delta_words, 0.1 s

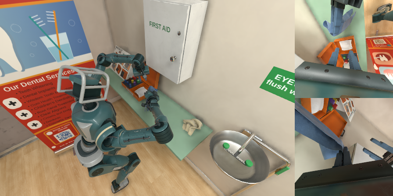R -1 681 830, -10 1 100, -73 -68 -6, 2. L -57 609 855, 7 95 31, -99 11 -11, 30. Base. Camera 935, -3 69 73, 100 4 0

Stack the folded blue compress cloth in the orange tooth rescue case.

R left 3 near 2 tipaway 1 tipright 8 close 2 L right 6 near 2 tipnear 4 cw 1 B500500500
